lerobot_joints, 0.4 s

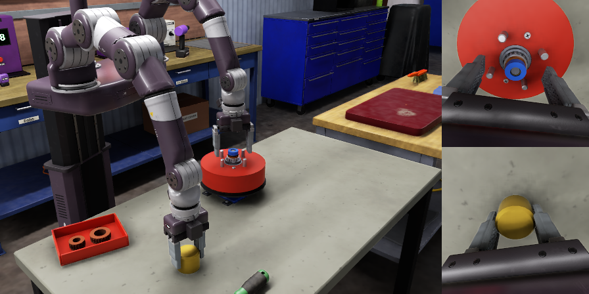R joints 21 69 26 63 1 23 9, 472 -343 30, -1 1 -100, 51 86 0, 55. L joints -21 32 52 70 0 26 -32, 432 49 144, 0 0 -100, 80 60 0, 94. Torso joints 907. Base. Camera 869 -1058 668, -36 84 -40, 92 39 -1
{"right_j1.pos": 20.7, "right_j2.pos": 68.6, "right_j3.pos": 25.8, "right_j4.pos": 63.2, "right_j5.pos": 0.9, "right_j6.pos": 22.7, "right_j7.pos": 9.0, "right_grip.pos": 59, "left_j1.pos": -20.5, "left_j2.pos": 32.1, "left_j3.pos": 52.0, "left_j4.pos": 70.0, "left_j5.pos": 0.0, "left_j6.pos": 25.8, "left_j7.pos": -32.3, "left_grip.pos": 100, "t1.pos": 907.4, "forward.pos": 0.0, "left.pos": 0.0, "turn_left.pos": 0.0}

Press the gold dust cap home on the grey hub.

{"right_j1.pos": 19.6, "right_j2.pos": 64.6, "right_j3.pos": 27.0, "right_j4.pos": 66.5, "right_j5.pos": -0.2, "right_j6.pos": 22.2, "right_j7.pos": 9.5, "right_grip.pos": 48, "left_j1.pos": -20.1, "left_j2.pos": 29.3, "left_j3.pos": 51.6, "left_j4.pos": 71.8, "left_j5.pos": 0.0, "left_j6.pos": 27.2, "left_j7.pos": -32.7, "left_grip.pos": 100, "t1.pos": 907.5, "forward.pos": 0.1, "left.pos": 0.0, "turn_left.pos": 0.0}
